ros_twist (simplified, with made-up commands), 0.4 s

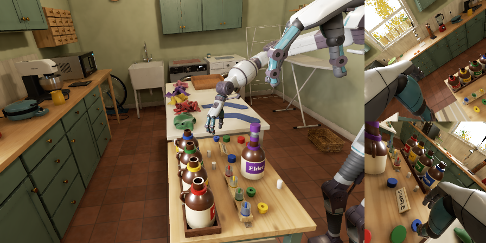R 702 -329 68, 0 0 -100, 76 65 0, 60, tips 22 18 153, 34 98 155, 9 98 155. L 650 377 550, 0 0 -100, -100 0 0, 119, tips 22 14 152, 30 -130 154, 6 -130 154. Camera 925 804 664, -2 -91 -42, -100 6 -8

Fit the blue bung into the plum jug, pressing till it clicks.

right_twist: {linear: {x: -0.010, y: -0.028, z: -0.049}, angular: {x: 0.00, y: 0.00, z: 0.00}}
right_gripper: {position: 0.059}
right_thumb: {thumb_x: 0.000, thumb_y: 0.000, thumb_z: 0.000}
right_index: {index_x: 0.000, index_y: 0.000, index_z: 0.000}
right_middle: {middle_x: 0.000, middle_y: 0.000, middle_z: 0.000}
left_twist: {linear: {x: 0.000, y: 0.000, z: 0.000}, angular: {x: 0.00, y: 0.00, z: 0.00}}
left_gripper: {position: 0.119}
left_thumb: {thumb_x: 0.000, thumb_y: 0.000, thumb_z: 0.000}
left_index: {index_x: 0.000, index_y: 0.000, index_z: 0.000}
left_middle: {middle_x: 0.000, middle_y: 0.000, middle_z: 0.000}
